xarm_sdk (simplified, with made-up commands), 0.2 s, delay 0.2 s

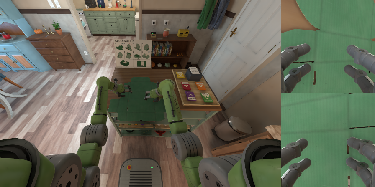R 579 -84 956, 33 29 -90, 0 -95 -30, 60, tips 18 -39 147, 18 38 147, -18 38 147, -18 -37 147. L 634 116 965, 37 -48 -80, 5 -85 53, 56, tips 18 36 147, 18 -36 147, -18 -36 147, -18 36 147. Base. Head 0 50. Camera 109 -1 1578, 64 0 -77, 0 -100 0
right.set_servo_cartesian([578.7, -84.4, 956.3, -161.3, -18.5, -6.1])
right.set_gripper_position(406)
right.move_thumb(18.4, -38.6, 147.0)
right.move_index(18.4, 37.6, 147.0)
right.move_middle(-18.4, 37.7, 146.9)
right.move_ring(-18.4, -37.4, 147.1)
left.set_servo_cartesian([634.0, 116.5, 964.5, 146.3, -16.7, 14.6])
left.set_gripper_position(374)
left.move_thumb(18.4, 35.8, 146.9)
left.move_index(18.4, -35.7, 146.8)
left.move_middle(-18.4, -36.3, 147.2)
left.move_ring(-18.4, 35.7, 146.9)
base.move(0.0, 0.0, 0.0)
head.move(0.1, 50.1)

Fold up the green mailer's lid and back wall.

right.set_servo_cartesian([504.2, -28.0, 941.8, -175.8, -14.9, -0.5])
right.set_gripper_position(536)
right.move_thumb(18.4, -48.0, 147.0)
right.move_index(18.4, 47.6, 146.9)
right.move_middle(-18.4, 47.6, 146.7)
right.move_ring(-18.4, -48.3, 146.9)
left.set_servo_cartesian([689.9, 152.3, 962.3, 129.5, -10.6, 26.0])
left.set_gripper_position(376)
left.move_index(18.4, -36.0, 146.9)
left.move_middle(-18.4, -36.0, 147.2)
left.move_ring(-18.4, 36.0, 146.9)
base.move(0.0, 0.1, 0.0)
head.move(0.2, 50.1)
